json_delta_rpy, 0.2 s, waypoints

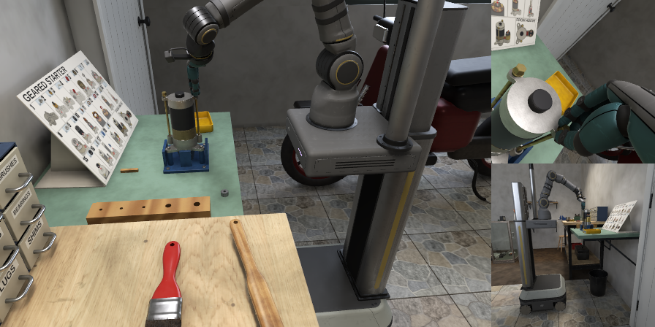R 452 2 1043, -1 0 -100, 15 -99 0, 3, tips 15 31 104, 20 47 106, 5 46 104. Base. Camera 406 919 1379, -8 -84 -53, -100 10 0

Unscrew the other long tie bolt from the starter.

{"arm": {"position": {"x": 0.3, "y": 0.2, "z": 0.3}, "rotation": {"roll": 0.4, "pitch": -0.2, "yaw": 32.0}, "grip": 0.00, "thumb": {"thumb_x": -1.9, "thumb_y": 14.9, "thumb_z": -5.5}, "index": {"index_x": -1.5, "index_y": -7.9, "index_z": -2.9}, "middle": {"middle_x": -0.1, "middle_y": -4.0, "middle_z": -2.3}}}
